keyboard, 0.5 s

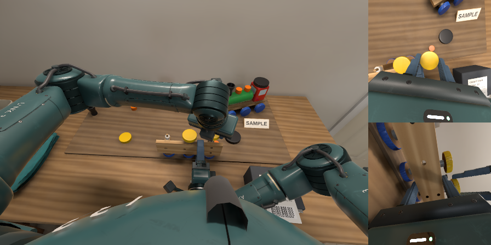R 50 468 292, 6 -1 100, 0 -100 -1, 59. L 86 394 309, 18 91 38, 91 0 -42, 44. Base. Head 10 49. Camera 529, 0 75 66, 100 0 0

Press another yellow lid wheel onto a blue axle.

R> x10 L> f13 x10
